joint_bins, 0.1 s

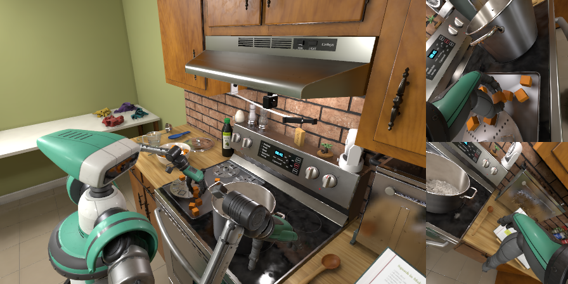R joints -50 80 111 105 95 -105 6, 329 -496 284, 0 0 -100, 100 0 0, 96, tips 15 -12 123, 21 106 124, 4 106 125, -13 107 122, -28 104 102. L joints 102 57 -88 122 84 -58 18, 456 78 65, 0 0 -100, -65 76 0, 21, tips 15 -29 124, 24 -65 125, 6 -65 125, -10 -40 59, -21 -40 54. Torso joints 230. Base. Camera -17 -777 784, 51 75 -42, 82 -57 -3

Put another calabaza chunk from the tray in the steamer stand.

128 128 128 128 128 128 128 255 128 128 128 128 128 128 128 128 128 128 128 128 128 128 128 126 144 131 135 135 127 114 16 128 130 129 128 127 129 128 127 128 128 128 128 128 127 127 128 128 128 128
